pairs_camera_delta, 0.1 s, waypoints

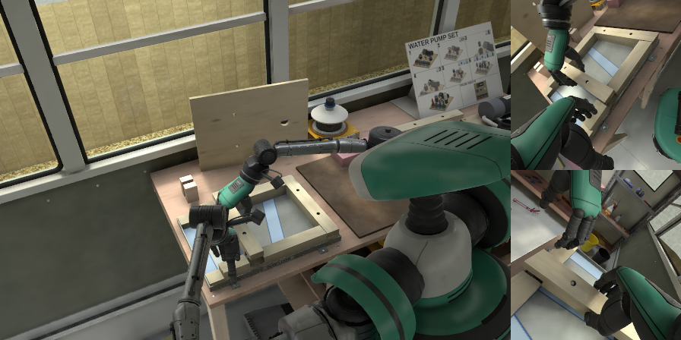R -52 148 1283, 4 80 60, -89 30 -34, 32, tips 15 22 124, 21 69 126, 4 69 125, -12 69 121, -28 68 109. L -51 236 1124, 16 92 36, 0 37 -93, 80, tips 15 1 125, 21 -94 125, 4 -95 126, -13 -95 121, -28 -95 107. Base. Camera 950, -6 -79 -60

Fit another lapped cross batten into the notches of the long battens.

R: position x=+1 y=+8 z=+7 rotation rx=+0.2 ry=+0.4 rz=-0.3 grip=-15 thumb thumb_x=+1 thumb_y=+33 thumb_z=-12 index index_x=-1 index_y=-19 index_z=-6 middle middle_x=+0 middle_y=-10 middle_z=-3 ring ring_x=+0 ring_y=-3 ring_z=-1 little little_x=-1 little_y=-1 little_z=+0 | L: position x=-1 y=+1 z=+1 rotation rx=-0.1 ry=+0.0 rz=+0.0 thumb thumb_x=+0 thumb_y=+1 thumb_z=+0 index index_x=+0 index_y=+0 index_z=+0 middle middle_x=+0 middle_y=+0 middle_z=+0 ring ring_x=+0 ring_y=+0 ring_z=+0 little little_x=+0 little_y=-1 little_z=+0 | base forward=+0 left=+0 turn_left=+0.0
